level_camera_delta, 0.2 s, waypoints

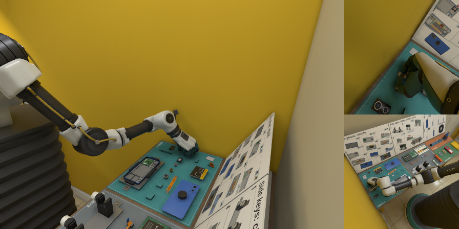R 81 520 795, 3 96 28, 95 6 -30, 10, tips 18 29 107, 17 64 109, 6 43 74, -10 40 66, -22 39 59. Base. Camera 521, 0 37 93, 100 -1 0

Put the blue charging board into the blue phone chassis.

R500500500500500500498t500501498i501498498m500500497r500500497l501500498 B500500500
